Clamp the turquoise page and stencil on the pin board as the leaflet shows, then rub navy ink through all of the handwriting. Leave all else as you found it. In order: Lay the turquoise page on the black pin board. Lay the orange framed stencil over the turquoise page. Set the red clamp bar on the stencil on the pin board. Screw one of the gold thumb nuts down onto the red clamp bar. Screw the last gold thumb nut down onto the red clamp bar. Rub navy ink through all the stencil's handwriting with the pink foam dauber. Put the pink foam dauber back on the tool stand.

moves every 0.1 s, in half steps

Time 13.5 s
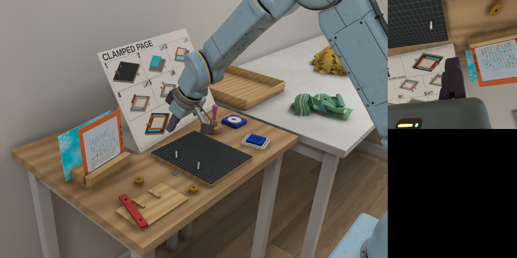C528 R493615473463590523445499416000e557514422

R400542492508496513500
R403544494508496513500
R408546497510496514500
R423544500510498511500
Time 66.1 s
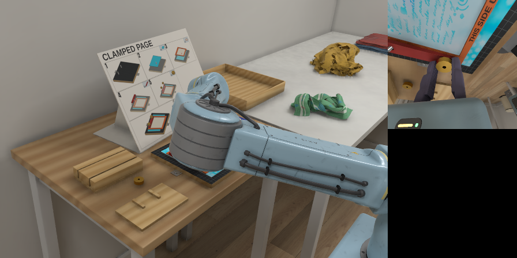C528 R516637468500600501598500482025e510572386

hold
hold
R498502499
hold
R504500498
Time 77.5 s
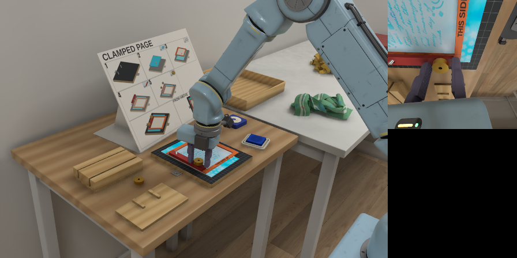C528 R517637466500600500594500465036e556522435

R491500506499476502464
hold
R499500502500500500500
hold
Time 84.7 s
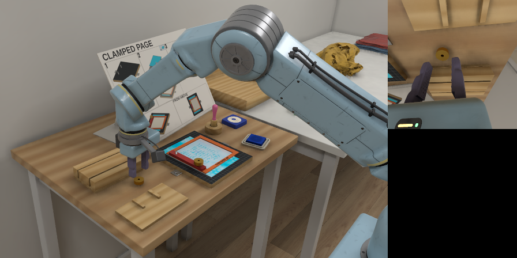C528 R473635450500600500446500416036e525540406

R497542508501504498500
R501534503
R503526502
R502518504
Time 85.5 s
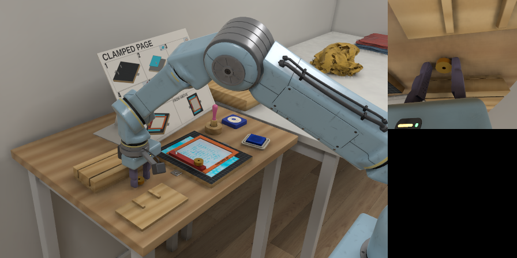C528 R473644452500600500444501417036e523545409

R500498500500500500464
hold
R500500500
hold
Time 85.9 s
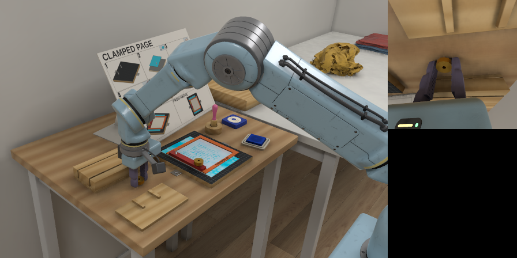C528 R473644452500600500444501417025e523545409

hold
hold
hold
hold
R502480501500480500500
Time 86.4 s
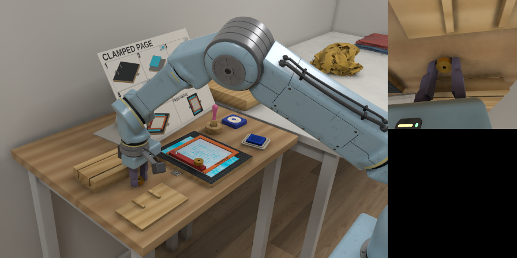C528 R473644452501600500446501416025e523545409

R507458507500458500500
R518452519500430500500e531460523
R530460531500406500500e539462540
R541470543500396500500e546464554
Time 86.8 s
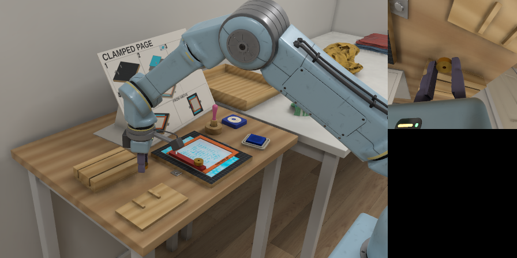C528 R478634457501600501501501400025e529537414

R549478553499396502500e550470562
R553484558499398502500
R557490563500398500500
R555492562500400500500
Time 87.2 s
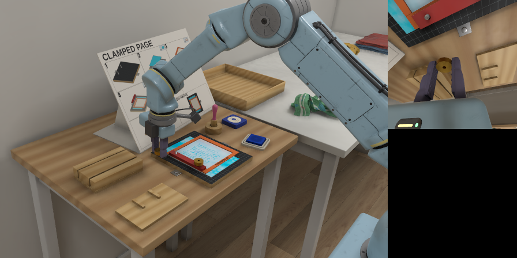C528 R490631469500600500571500429025e540532428

R553496558500400500500
R548498555499398502500
R540500548499398502500
R527504532500416500500
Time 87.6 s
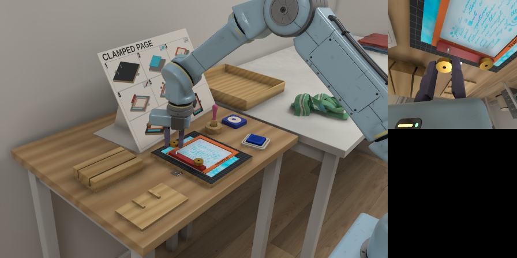C528 R499631479500600500599500489025e552532441

R513508513500442500500
R504510505500468500500
R502510501500488500500
R498508499
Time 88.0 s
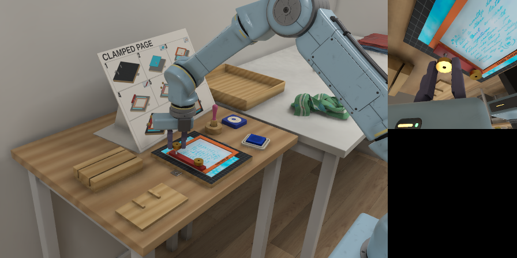C528 R500633481500600500598500517025e554533445

R498506499
R500504500
hold
hold
R501500503
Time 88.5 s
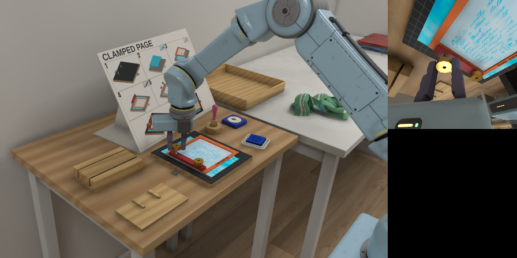C528 R500634481500600500599500517025e554533445

R501502503502498501500
R501504503
R500504500
R500506500
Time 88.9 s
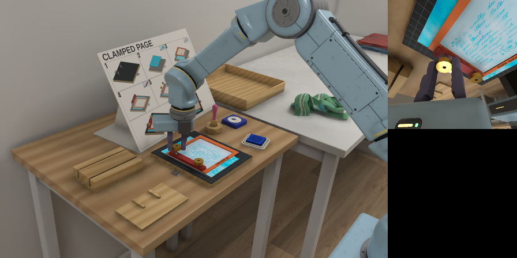C528 R500635482499600500598500518025e554534445

R500506500
R500506500
R500506500
R500506500
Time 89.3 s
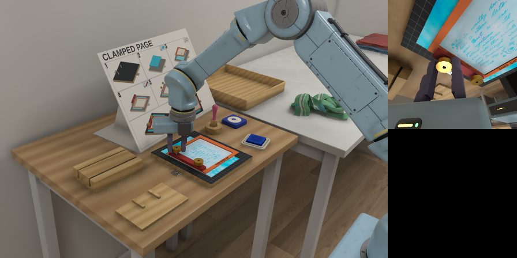C528 R500636482499600500598500518025e553534446

R500504500500508500500
R499502494500550500500
R499502490500594500500e473492465
R498502489500612500500e467494459
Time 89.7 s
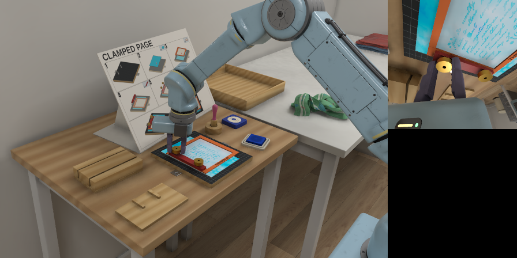C528 R500636481499600501598501481025e550534442

R495502490498616499500e466498461
R492502490498618499500
R491502492500616500500
R490502493500616500500
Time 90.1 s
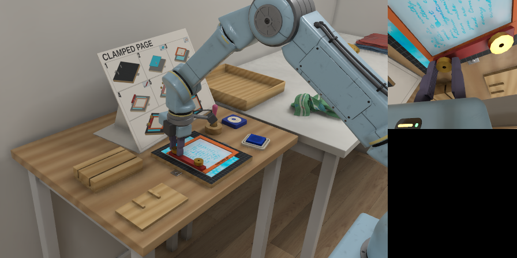C528 R499636479500600500558501418025e543533434

R491502496498616499500
R488502500498616499500
R489502502500618500500
R491502503500620500500e462522463
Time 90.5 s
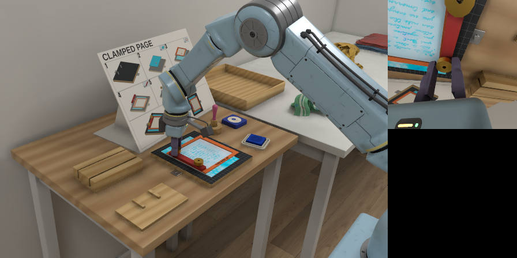C528 R496636478500600501464501407025e536536426

R491502506497618501500e463526466
R493502507497618501500
R496502509500616500500
R498502511500618500500
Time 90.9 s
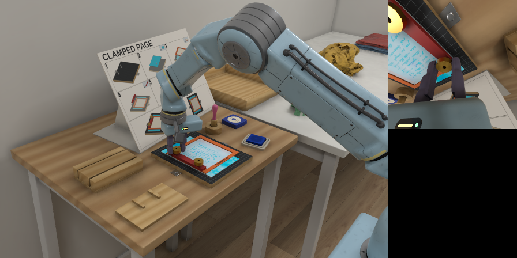C528 R495636480500600501409500459025e528542419

R501502510497616501500
R503502509497616501500
R506502509499620502500e470538476
R507502507500618500500
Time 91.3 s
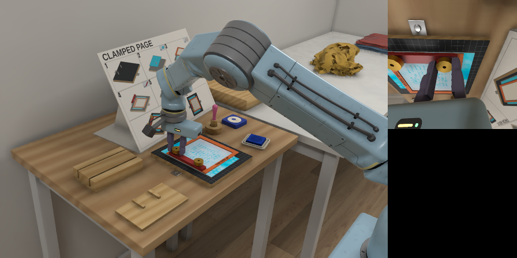C528 R495636483500600501416500555025e523549415

R508502505500616500500
R511502502499618502500
R512502500499618502500
R511504498499616502500e476542475
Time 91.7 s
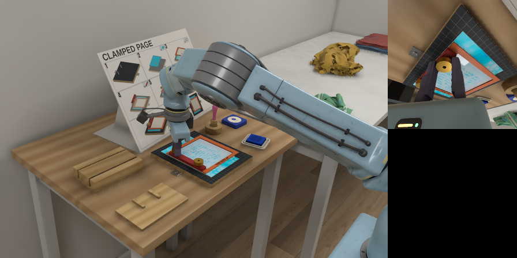C528 R497636485500600501489499599025e518556410

R510504495499616502500e476546475
R510504492497616501500e480544472
R508504491497618501500
R508504488498618499500
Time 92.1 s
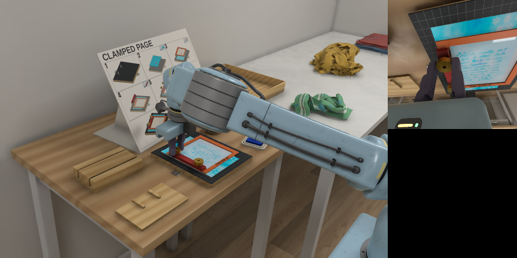C528 R500636484500600501570500572025e513566404

R506504487500618500500
R503504485499618502500
R500504486499610502500e486552481
R499504490498568499500
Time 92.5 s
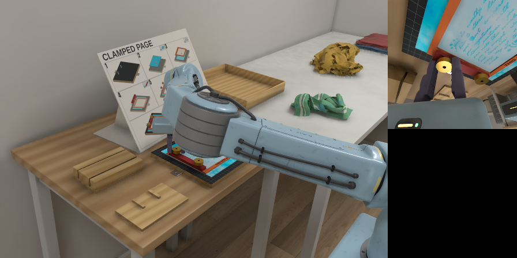C528 R501636481500600501600500494025e510576399

R498504496500524500500
hold
hold
R498504499497500501511
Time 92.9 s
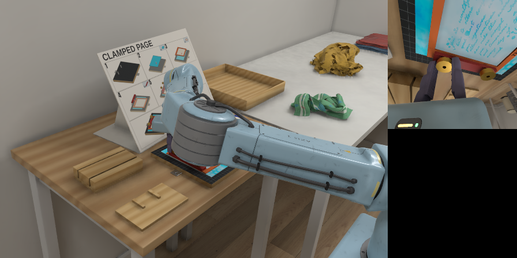C528 R501636481500600501599500483025e510577399

hold
hold
R498504499500498500500
hold
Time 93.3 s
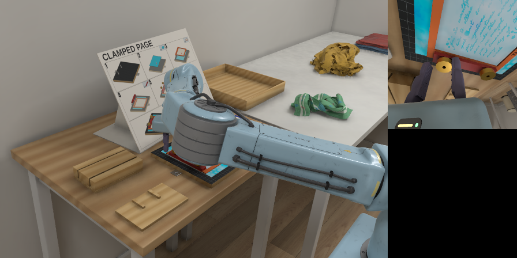C528 R501636481500600501598500482036e510577399

R504502498
R508502498500490500500
R508502505500450500500
R503502514500406500500
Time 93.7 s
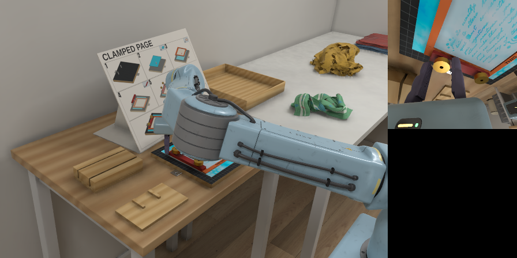C528 R502637481500600501600500498036e510575399

R498500518500386500500
R493498517501384498500
R490498515501382498500e516460530
R485500512500384500500e516466530
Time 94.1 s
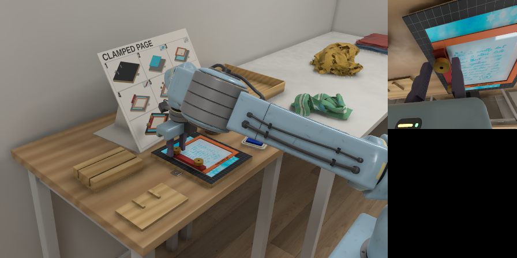C528 R500637485500600501558499582036e514565406

R483500508500382500500e519462529
R483500503500382500500e521460526
R484498499500384500500e519466522
R482498498500384500500
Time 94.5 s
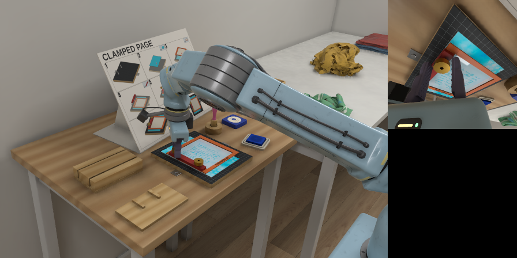C528 R496637485500600500473500596036e518557411

R483500493501382498500
R486500488501382498500
R488500485500382500500
R491500485500382500500
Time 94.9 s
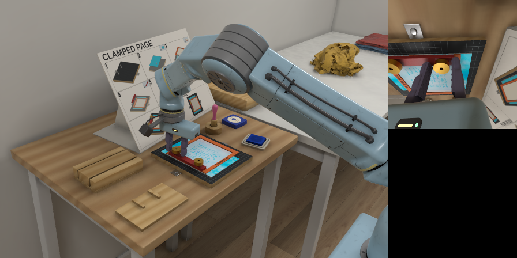C528 R493637483500600500408499540036e523549416

R495500482500384500500
R500500481501382498500e525468514
R505498482501382498500e526468515
R507500483500384500500e528468519
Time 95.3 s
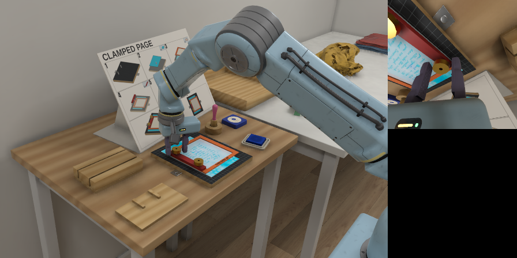C528 R493637479500600501407500464036e528542420

R512500486500384500500
R515500488500384500500
R515498491500386500500
R519500496500384500500
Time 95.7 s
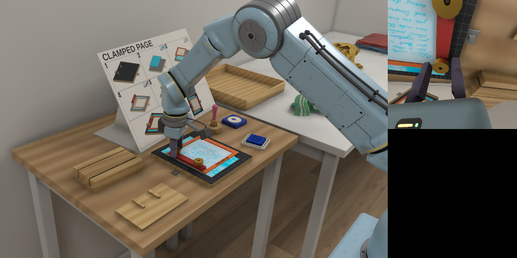C528 R496637477500600500479500402036e536536426

R519500500500384500500
R517500504500384500500
R517500507502384501500
R515500510502384501500e533494534
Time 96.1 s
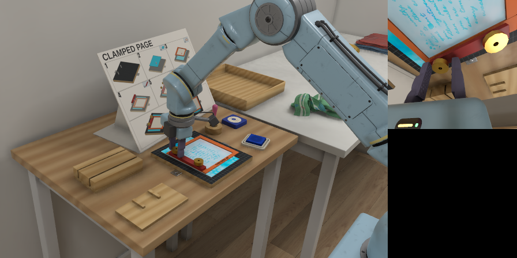C528 R500637477500600500553500415036e544533434

R513498513500382500500
R509500515500384500500
R507500519500384500500
R501500517500394500500
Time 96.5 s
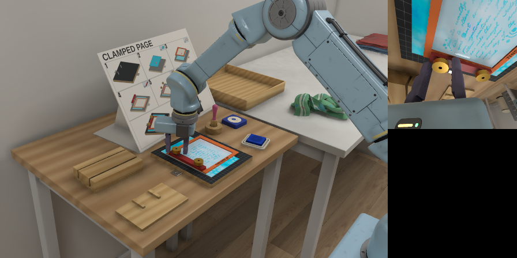C528 R502637481500600500599500488036e552533443

R495502508500432500500
R492502502500476500464
R492500497
hold
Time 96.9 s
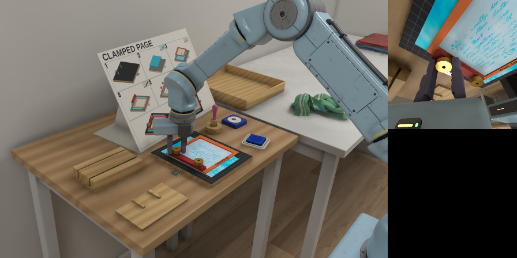C528 R500637482500600500598500518024e553535446

hold
hold
hold
R503500499500508500500
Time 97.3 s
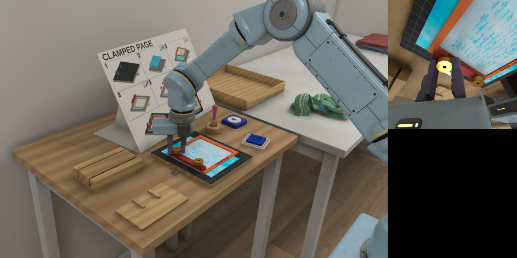C528 R500637482500600500598500517023e553535446

R502500497500550500500
R501500491500594500500
R500500488500616500500e467492459
R498502489500618500500e464494457
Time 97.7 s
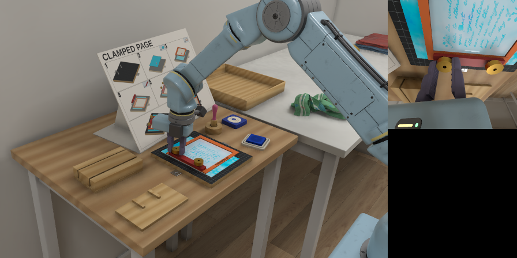C528 R500637480500600500592501462023e549534440

R495502490500618500500e465498458
R494502491500618500500
R493502493498620499500
R492502495498618499500
